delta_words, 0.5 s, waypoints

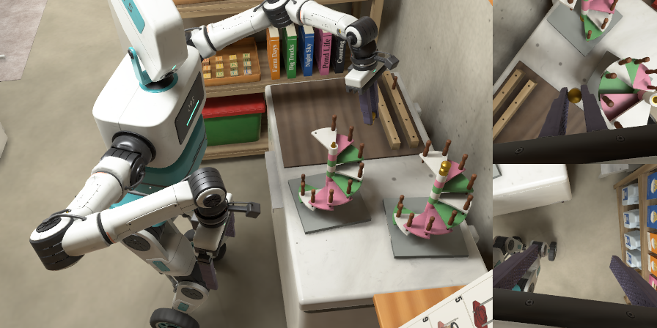R -119 994 581, 0 100 0, -26 0 -97, 128. L 285 981 1003, 19 97 -15, -63 0 -78, 22. Base. Camera 1248, -5 76 65, 100 6 0

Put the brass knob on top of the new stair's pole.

R right 0 L left 76 up 49 near 67 cw 10 close 13 B500500500
